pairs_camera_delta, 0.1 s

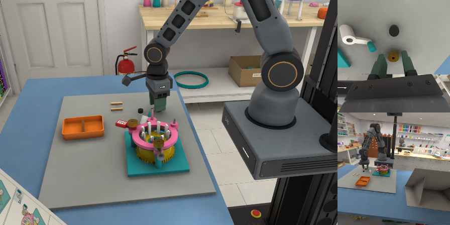R -38 -29 1084, -1 85 52, -35 -49 80, 38. Base. Camera 573, 3 -86 -52

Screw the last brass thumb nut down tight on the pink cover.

position x=+1 y=+7 z=+4
